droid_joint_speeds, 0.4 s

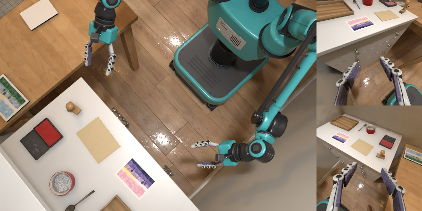R joints 10 21 116 30 56 141, 701 -189 994, 62 31 -72, 36 -93 -9, 74. L joints 27 35 140 42 73 129, 634 302 847, 55 -43 -71, -37 -89 25, 66. Torso joints 44. Camera 754 186 1933, -12 -13 -98, -74 67 0

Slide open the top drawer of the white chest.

[-0.09, 0.72, -0.28, -0.35, 0.08, 0.16, 0.36, -0.21, 0.38, -0.01, -0.42, -0.22, 0.91, 0.44, 0.000]
